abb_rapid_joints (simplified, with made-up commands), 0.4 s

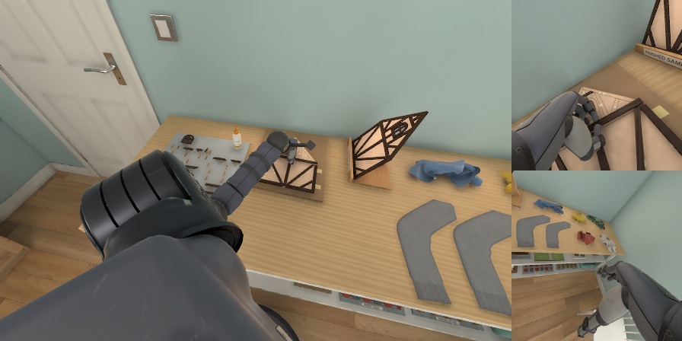R joints 70 122 -48 120 109 -69 6, 324 -487 409, 0 0 -100, 100 0 0, 96, tips 15 -12 123, 21 106 124, 4 106 125, -13 107 122, -28 104 102. L joints 10 21 14 88 11 -62 28, 565 458 17, 17 -13 -98, -79 -62 -6, 1, tips 18 -34 107, 19 -56 108, 6 -44 69, -10 -41 61, -21 -40 55. Torso joints 745. Base. Head 55 50. Camera 95 63 652, 37 52 -77, 82 -58 0
T_ROB_R: MoveAbsJ [70.0,121.7,-47.5,120.5,108.8,-68.9,6.0], v10, fine, tool0;
T_ROB_R: g_MoveTo 96.0;
T_ROB_R: Set_thumb [14.9,-12.0,123.1];
T_ROB_R: Set_index [21.1,105.6,124.2];
T_ROB_R: Set_middle [3.9,106.3,125.3];
T_ROB_R: Set_ring [-12.6,106.7,121.6];
T_ROB_R: Set_little [-28.2,104.4,102.2];
T_ROB_L: MoveAbsJ [10.5,20.9,14.3,87.6,10.9,-61.6,28.3], v10, fine, tool0;
T_ROB_L: g_MoveTo 1.3;
T_ROB_L: Set_thumb [17.8,-33.6,106.7];
T_ROB_L: Set_index [18.9,-56.2,108.5];
T_ROB_L: Set_middle [6.2,-43.6,68.6];
T_ROB_L: Set_ring [-9.7,-41.0,61.2];
T_ROB_L: Set_little [-21.3,-40.2,55.3];
Set_torso [744.7];
Set_base [0.0,0.0,0.0];
Set_head [54.8,50.1];

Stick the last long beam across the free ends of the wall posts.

T_ROB_R: MoveAbsJ [70.0,121.7,-47.4,120.5,108.7,-69.0,6.0], v10, fine, tool0;
T_ROB_L: MoveAbsJ [10.5,20.8,14.3,87.0,10.9,-61.1,28.3], v10, fine, tool0;
T_ROB_L: g_MoveTo 0.0;
T_ROB_L: Set_thumb [17.7,-35.7,105.4];
T_ROB_L: Set_index [19.5,-52.2,106.6];
T_ROB_L: Set_middle [6.2,-43.6,68.5];
T_ROB_L: Set_ring [-9.9,-41.0,61.6];
T_ROB_L: Set_little [-21.0,-40.3,55.3];
Set_head [54.7,50.0];
